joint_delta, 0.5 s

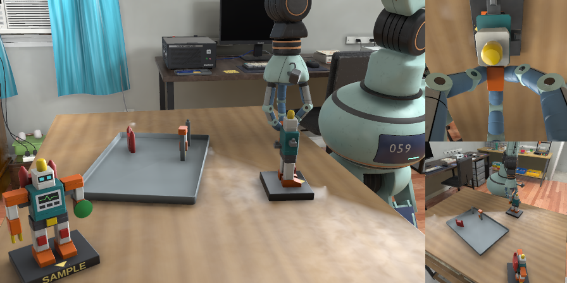R joints 64 22 117 19 39 47, 190 -382 136, 7 2 -100, -59 -81 -6, 18, tips 0 -18 146, 15 8 146, -14 8 147. Torso joints 269. Base. Camera 1053 -667 423, -93 14 -35, 14 99 1

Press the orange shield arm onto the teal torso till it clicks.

R500500499499502501507t500495500i504502500m497502500 B500500500
